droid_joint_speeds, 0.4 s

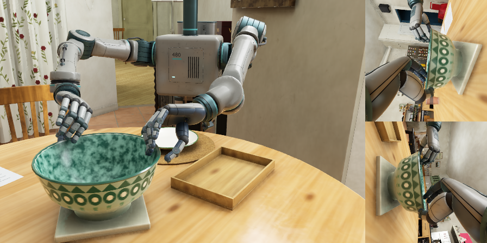R joints 106 35 59 68 16 -8 -129, 794 -130 879, 79 1 -62, 29 88 38, 26, tips 15 27 122, 21 70 123, 4 67 123, -12 68 119, -28 69 108. L joints 117 9 15 55 -107 38 9, 810 93 874, 78 -10 -62, -17 92 -36, 26, tips 15 -27 122, 21 -68 123, 4 -67 123, -12 -67 120, -27 -69 108. Torso joints 636. Camera 1407 278 1146, -93 -21 -31, -22 97 0

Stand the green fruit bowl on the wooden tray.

[-0.23, -0.09, 0.16, -0.22, -0.03, -0.06, -0.07, 0.79, 0.001, 0.014, -0.005, 0.000, -0.003, 0.000, 0.000, -0.005, -0.001, 0.000, 0.000, 0.000, 0.000, 0.000, 0.000, -0.20, -0.07, 0.00, -0.22, 0.01, 0.02, 0.00, 0.93, 0.001, -0.021, -0.006, 0.000, 0.016, -0.001, 0.000, 0.007, -0.001, 0.000, 0.000, 0.000, 0.000, 0.000, 0.000, 0.000]
